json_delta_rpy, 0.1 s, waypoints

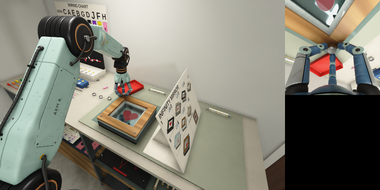R 534 -189 938, -1 -1 -100, 47 88 -1, 30, tips 0 -23 146, 20 12 147, -19 11 146. Base. Camera -147 -245 1445, 79 -8 -61, -7 -100 3

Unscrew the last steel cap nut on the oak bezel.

{"arm": {"position": {"x": -0.1, "y": -0.3, "z": -0.5}, "rotation": {"roll": -0.1, "pitch": 0.0, "yaw": -15.8}, "thumb": {"thumb_x": 0.0, "thumb_y": 0.9, "thumb_z": 0.3}, "index": {"index_x": -0.7, "index_y": -0.4, "index_z": 0.3}, "middle": {"middle_x": 0.7, "middle_y": -0.3, "middle_z": -0.2}}, "base": {"forward": 0.2, "left": 0.5, "turn_left": 0.0}}
